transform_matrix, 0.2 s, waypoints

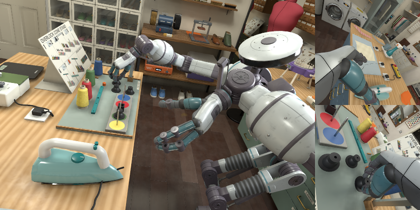R 817 -286 928, 24 -19 -95, 75 66 6, 20, tips 21 35 153, 34 75 155, 9 75 155. L 603 433 1163, 89 -13 -43, -4 -97 22, 119, tips 21 14 152, 30 -130 154, 6 -130 154. Base. Camera 684 951 1523, -9 -85 -51, -98 0 18
right matrix: -0.613 0.751 0.244 0.817 0.728 0.658 -0.192 -0.286 -0.305 0.060 -0.950 0.928; gripper: 0.020; thumb: 0.021 0.035 0.153; index: 0.034 0.075 0.155; middle: 0.009 0.075 0.155
left matrix: 0.446 -0.036 0.894 0.603 0.185 -0.974 -0.132 0.433 0.876 0.225 -0.428 1.163; gripper: 0.119; thumb: 0.021 0.014 0.152; index: 0.030 -0.130 0.154; middle: 0.006 -0.130 0.154
base: 0.000 0.000 0.000

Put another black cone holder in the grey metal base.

right matrix: -0.614 0.751 0.244 0.817 0.728 0.658 -0.192 -0.286 -0.305 0.060 -0.951 0.929; gripper: 0.004; thumb: 0.023 0.050 0.150; index: 0.033 0.067 0.152; middle: 0.009 0.070 0.153
left matrix: 0.446 -0.036 0.894 0.603 0.185 -0.974 -0.132 0.434 0.876 0.225 -0.428 1.163
